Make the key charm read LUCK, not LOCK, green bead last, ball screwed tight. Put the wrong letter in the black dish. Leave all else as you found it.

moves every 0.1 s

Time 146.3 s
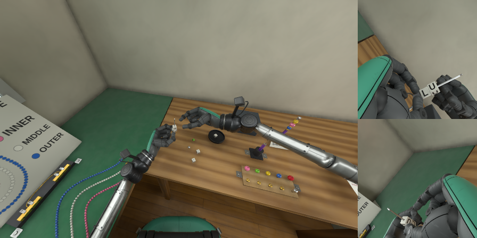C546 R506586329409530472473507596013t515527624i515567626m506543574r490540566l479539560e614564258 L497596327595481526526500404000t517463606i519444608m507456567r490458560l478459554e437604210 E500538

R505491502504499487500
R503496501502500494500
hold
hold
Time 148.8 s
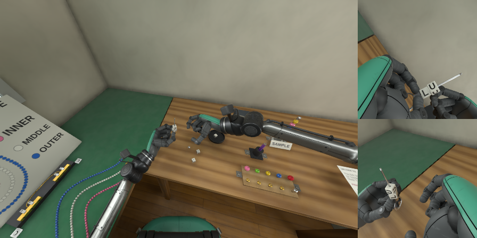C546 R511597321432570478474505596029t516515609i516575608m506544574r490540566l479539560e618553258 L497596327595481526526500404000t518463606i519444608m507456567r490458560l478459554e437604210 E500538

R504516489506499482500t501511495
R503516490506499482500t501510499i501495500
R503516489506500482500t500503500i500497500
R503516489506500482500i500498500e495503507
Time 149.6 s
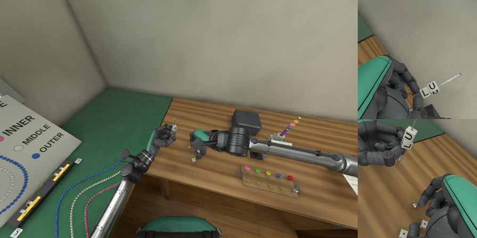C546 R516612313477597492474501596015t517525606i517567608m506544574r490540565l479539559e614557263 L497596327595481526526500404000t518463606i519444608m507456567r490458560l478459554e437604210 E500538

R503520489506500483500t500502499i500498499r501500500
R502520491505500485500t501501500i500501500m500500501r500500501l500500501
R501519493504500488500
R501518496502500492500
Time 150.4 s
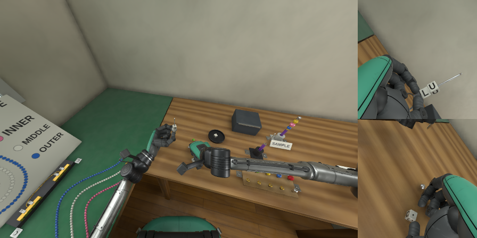C546 R518626309500600500473500596014t518526606i517567608m506544575r490540566l478539560e607565267 L497596327595481526526500404000t518463606i519445608m507456567r490458560l478459554e437604210 E500538

hold
R500500500
hold
R500501500500499500500t500502500i500497500
R500508501499496500500t500505500i500495500
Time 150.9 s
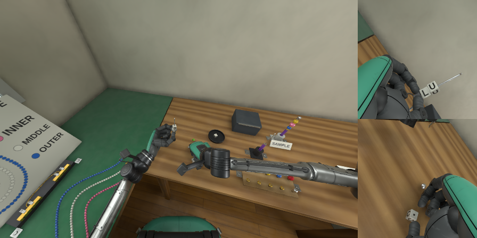C546 R517626309500600500472500596013t518527606i517566608m506544575r490540566l478539560e607565267 L497596327595481526526500404000t518463606i519445608m507456567r490458560l478459554e437604210 E500538

R500514502499492500500
R500511502i501495500
R500504501t500502500i501495500
Rt500502500i501495500
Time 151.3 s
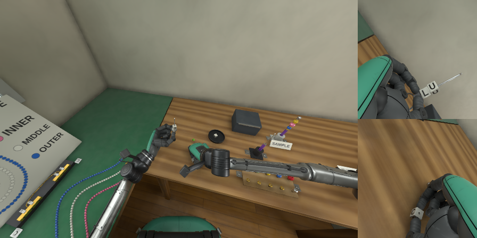C546 R517630310500600499466501594005t518532606i518560608m506544575r490540566l478539560e608565266 L497596327595481526526500404000t518463606i519445608m507456567r490458560l478459554e437604210 E500538

Rt500502500i500495500
Rt500499500i500499500
Rt500501499i500498499m500500499r500500499l500500499
Rt501503498i501497498m500500497r500500497l501500497
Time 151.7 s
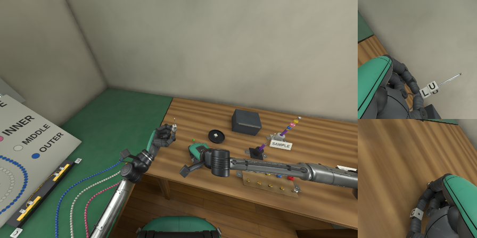C546 R517630310500600499466501594004t517532606i518558608m506544574r490540566l478539559e608565267 L497596327595481526526500404000t518463606i519445608m507456567r490458560l478459554e437604210 E500538

hold
Rt500504499i500496498m500500497r500500497l501500497
Ri500495498m500500497r500500497l500500498
Rm500500497r500500497l500500498
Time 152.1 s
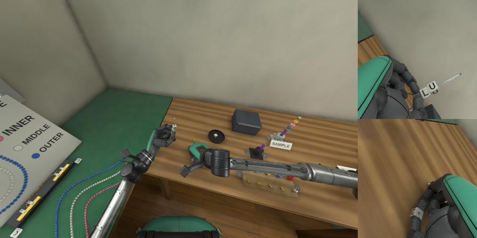C546 R517630310500600499466501594003t518533606i518558608m506544570r490540562l479540556e608565266 L497596327595481526526500404000t518463606i519445608m507456567r490458560l478459554e437604210 E500538

Rm500500497r500500497l500500498
R500496500
R500492500m500500497r500501498l500501498
R500487500
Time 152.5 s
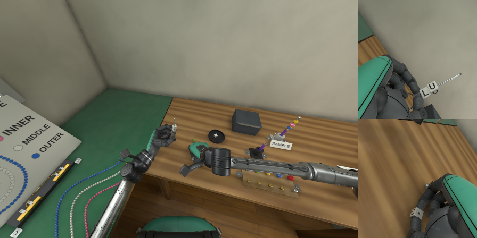C546 R517628310500600499466501594003t518533606i518558608m506544566r490540559l479540553e608565267 L497596327595481526526500404000t518463606i519445608m507456567r490458560l478459554e437604210 E500538

R500482500500499500500
R501472502500496500500m500501498r500501499l500501499
R502462505500492500500
R504454511500487501500e513470501
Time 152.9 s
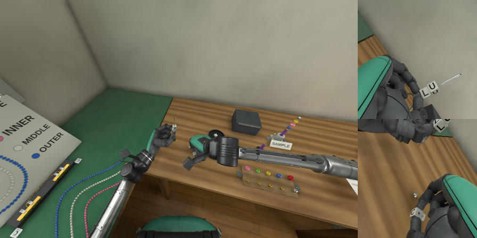C546 R518615311500600500459500591003t518533606i518558608m506545564r490541558l478541552e610560267 L497596327595481526526500404000t518463606i519444608m507456567r490458560l478459554e437604210 E500538

R506450517499482501500r499501499
R504448521499479501500
R499448522499477502500
R490450522499477502500
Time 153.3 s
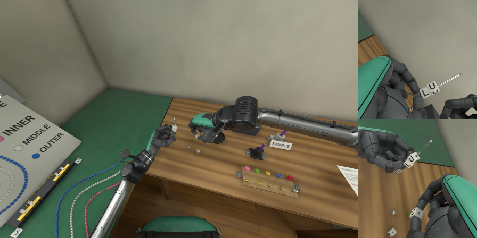C546 R519594320498600499433500574003t518533606i518558608m506545564r490542557l478541552e614548268 L497596327595481526526500404000t518463606i519444608m507456567r490458560l478459554e437604210 E500538

R480452520499477502500
R473454519499478502500
R469456517499479502500
R466466511499483501500e470489530
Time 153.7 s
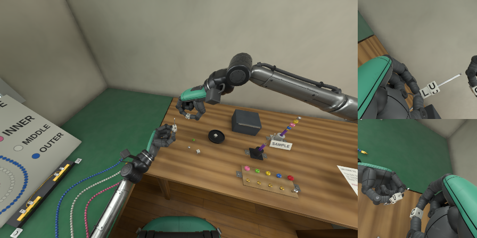C546 R507575328497600496413499550003t518533606i518558608m506545564r490542557l478541552e606542279 L497596327595481526527500404000t518463606i519445608m507456567r490458560l478459554e437604210 E500538

R465479505500487501500e471492525
R473496500500493501500
R484509497
R494510497
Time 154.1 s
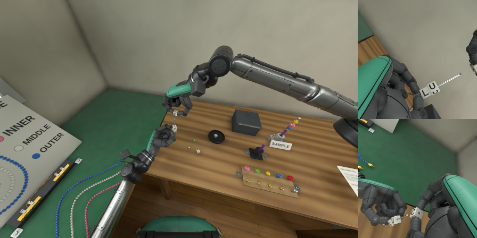C546 R497575328497600496409499542003t518533606i518558608m506545564r490542557l478541552e597541287 L497597327595481526526500404000t518463606i519445608m507456567r490458560l478459554e437604210 E500538

hold
R500500500
hold
R500501500501499500500
R499504500501499501500
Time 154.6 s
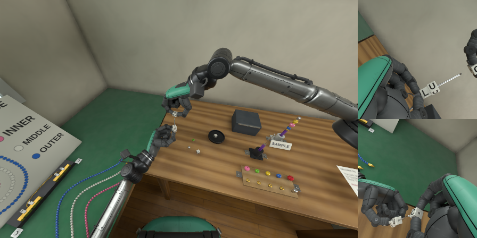C546 R497575328496600496409498542003t518533606i518558608m506545564r490542557l478541552e597542287 L497596327595481526526500404000t518463606i519444608m507456567r490458560l478459554e437604210 E500538

R498508499502500502500
hold
R499502500501500501500
hold
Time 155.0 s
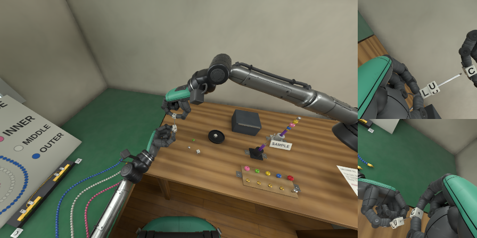C546 R496577328494600498409495541003t518533606i518558608m506545564r490542557l478541552e597544286 L497596327595481526526500404000t518463606i519444608m507456567r490458560l478459554e437604210 E500538

R500500500
hold
R500503500
R500505500
R500506500
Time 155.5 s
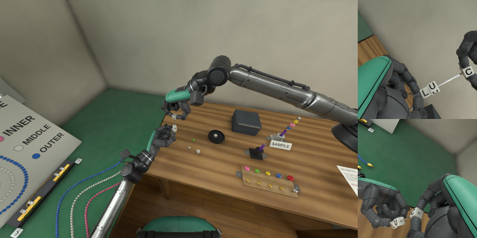C546 R496579328494600498409495541003t518533606i518558608m506545564r490542557l478541552e597544286 L497597327595481526526500404000t518463606i519445608m507456567r490458560l478459554e437604210 E500538

R500505500
hold
hold
hold
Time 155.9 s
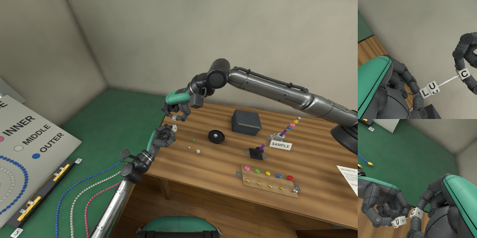C546 R496580328494600498409495541003t518533606i518558608m506545564r490542557l478541552e597545286 L497596327595481526526500404000t518463606i519445608m507456567r490458560l478459554e437604210 E500538

R500505500500513500500
R501511500500526500500
R501515498500535499500
R500516498499539499500
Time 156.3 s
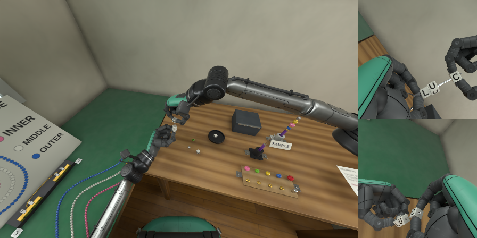C546 R497584328495600500426496567003t518533606i518558608m506545564r490542557l478541552e598546285 L497597327595481526526500404000t518463606i519444608m507456567r490458560l478459554e437604210 E500538

R499515499500537499500
R499512499500531499500e484505510
R499507499500519499500
hold
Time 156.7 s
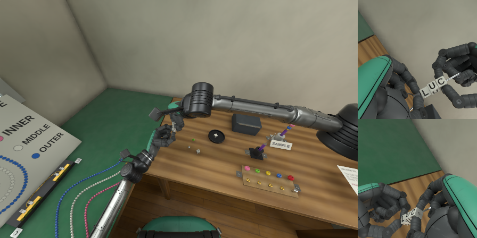C546 R497589327495600501461497592003t518533606i518558608m506545564r490542557l478541552e593548288 L497596327595481526527500404000t518463606i519444608m507456567r490458560l478459554e437604210 E500538

R500500500
R500500500500500500500
R500500500
Rt499502499i501496497
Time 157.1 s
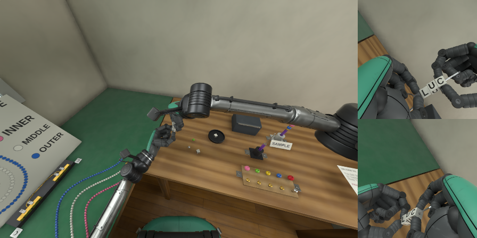C546 R496589327495600501463497593003t518533606i518558608m506545564r490542557l478541552e592548288 L497596327595481526526500404000t518463606i519444608m507456567r490458560l478459554e437604210 E500538

Rt500501500i500499499
Rt500499500i500501500
Ri500501500
Rt500497501i500502500
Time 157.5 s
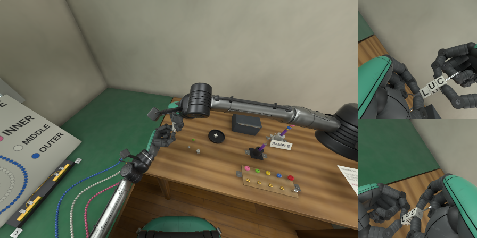C546 R496589327496600501463497593005t517532606i518559608m506545564r490542557l478541552e592548288 L497596327595481526526500404000t518463606i519444608m507456567r490458560l478459554e437604210 E500538

Rt500497501i499502500
Rt500494501i499507500m500500502r500500501l500499501
Rt500494500i499507500m500499505r500500503l500499504
Rt500497499m500500506r500499504
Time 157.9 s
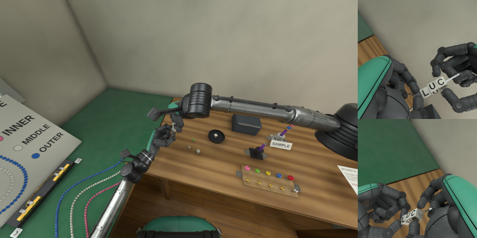C546 R496589327496600501463497593014t517526607i517566608m506544566r490542559l478541554e592548288 L497596327595481526526500404000t518463606i519445608m507456567r490458560l478459554e437604210 E500538

Rt500500499m500500506l500500503
R502499500m500499505r500500502
R510497503r500500502l501500502
R520497506i500500499
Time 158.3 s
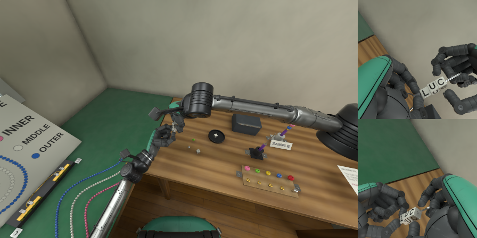C546 R498588328496600501462497593014t517526606i517568608m506543573r490541562l478540557e594547287 L497596327595481526526500404000t518463606i519445608m507456567r490458560l478459554e437604210 E500538

R529507503500501500500m500500501r500500502
R533521498499502499500r500500502l500499501
R531533491499504499500
R528540487500505498500e519510479
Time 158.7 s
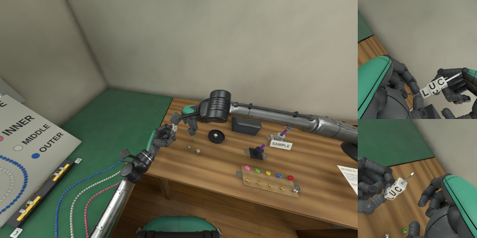C546 R511596327496600501465498594014t517526606i517568607m506543574r490541565l478540559e603550279 L497596327595481526526500404000t518463606i519445608m507456567r490458560l478459554e436604210 E500538

R526544485500505498500r500499501l501500501e517510479
R525544486499505498500e514511480
R521544488499504498500l501500501e510513483
R516542491499503499500e506513487
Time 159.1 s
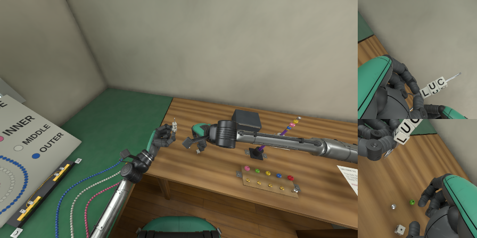C546 R521614322499600500472500596014t517526606i517568607m506543574r490540566l479539560e609555271 L497596327595481526526500404000t518463606i519445608m507456567r490458560l478459554e437604210 E500538

R510536494500502499500e502511492 Lt499497498
R504527498
R500514499
hold
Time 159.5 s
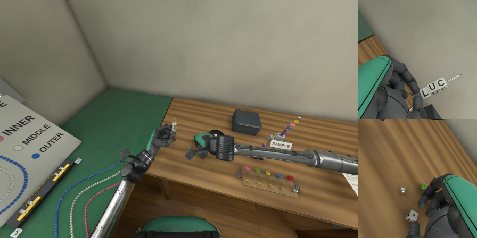C546 R524626320500600500473500596014t517526606i517568607m506543574r490540566l479539560e610558269 L497596327595481526526500404000t517463606i519444608m507456567r490458560l478459554e437604210 E500538

R500500500
hold
R500501500t500503500i500498500
R500507501500498500500t500505500i500495500
R500514502500496500500
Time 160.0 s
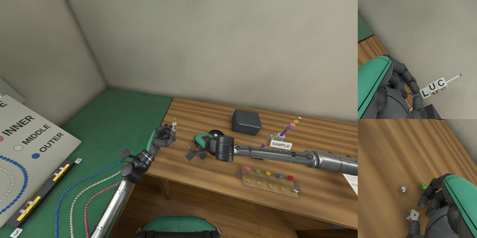C546 R524627320500600500472500596011t517529606i517566608m506543574r490540566l479539560e609559269 L497596327595481526526500404000t517463606i519444608m507456567r490458560l478459554e437604210 E500538

R501511502500496500500i501495500
R501504501i501495500
Rt500501500i501495500
Rt500502500i500495500
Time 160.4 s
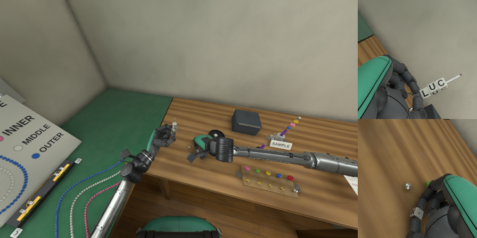C546 R524630321500600500469500595005t517532607i519560608m506543574r490540566l479539560e609559269 L497596327595481526526500404000t517463606i519444608m507456567r490458560l478459554e437604210 E500538

Rt500503500i500495500
Rt500501499i500499499
Rt501503498i501497498m500500497r500500497l500500497
hold
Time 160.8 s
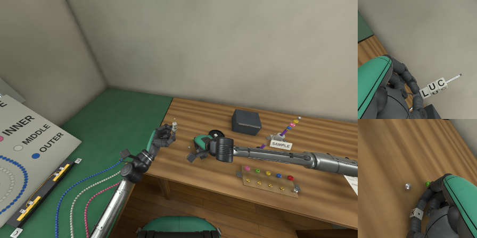C546 R524630321500600500469500595003t517532606i518558608m506543573r490540565l479539559e609559269 L497596327595481526526500404000t517463606i519444608m507456567r490458560l478459554e437604210 E500538

Rt501504498i501496498m500500497r500500497
Rt500503499m500500497r500500497l501501498
Rm500500497l501501498
Ri500495498m500500497r500500497l501501498
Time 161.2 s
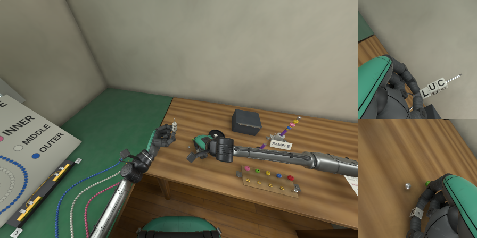C546 R524630321500600500469500595002t518533606i519558608m507543569r490540561l479540556e609559269 L497596327595481526526500404000t517463606i519444608m507456567r490458560l478459554e437604210 E500538

R499496500m500500497r500501497l500500498
R499491500
R500485500m500501498r500501498l500501498
R500478500500499500500
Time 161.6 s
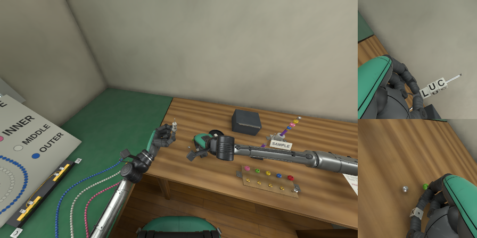C546 R524627321500600500469500595003t518533607i518558608m507544566r490541558l478541553e610558269 L497596327595481526526500404000t517463606i519444608m507456567r490458560l478459554e437604210 E500538

R496467502500494500500
R491456504500488501500e505478505
R485449506499481501500
R480446509499477501500
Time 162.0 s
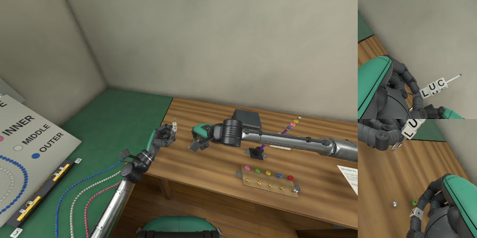C546 R520610322499600500454500589003t518533607i518558608m507544565r490541558l478541552e612550271 L497596327595481526526500404000t517463606i519444608m507456567r490458560l478459554e437604210 E500538

R477444510500474501500
R477444510500472501500
R476444510500472501500
R475446510500474502500e483479520
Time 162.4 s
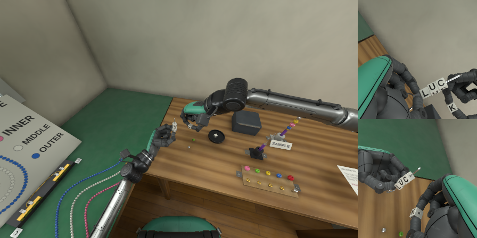C546 R511587327498600500424499565003t518533607i518558608m507544565r490541558l478541552e608541277 L497596327595481526526500404000t517463606i519444608m507456567r490458560l478459554e437604210 E500538

R471455506499478502500
R468467502499482501500
R474489498500489500500
R483507497
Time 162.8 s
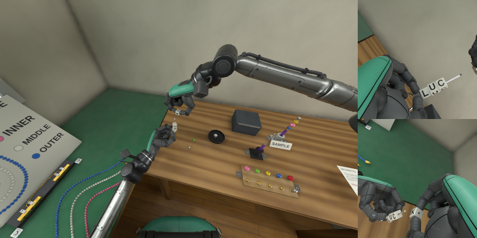C546 R499574328497600499410498543003t518533607i518558608m507544565r490541558l478541552e599537286 L497596327595481526526500404000t517463606i519444608m507456567r490458560l478459554e437604210 E500538

R492510498500499501500
R498504499
hold
hold
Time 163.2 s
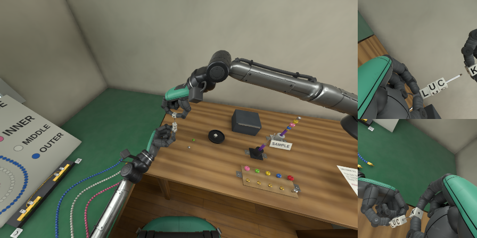C546 R497576328497600499409497542003t518533607i518558608m507544565r490541558l478541552e598538286 L497596327595481526526500404000t517463606i519444608m507456567r490458560l478459554e437604210 E500538

R500503500501500502500
R500504499502500503500
R500503499
hold
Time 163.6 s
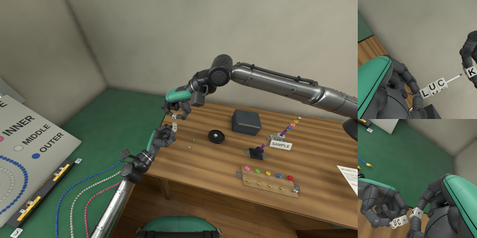C546 R496577327494600500409494542003t518533607i518558608m507544565r490541558l478541552e599539285 L497596327595481526526500404000t517463606i519444608m507456567r490458560l478459554e437604210 E500538

hold
R500500500
hold
R500502500501501500500
R500504500502501499500
